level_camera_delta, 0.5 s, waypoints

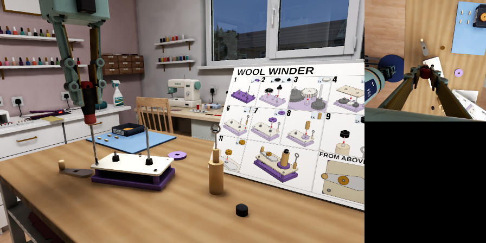R -225 51 551, 0 100 0, 68 0 73, 31. Base. Camera 270, -1 22 98, 100 4 0

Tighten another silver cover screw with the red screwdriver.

R502502501500596501469 B499500500
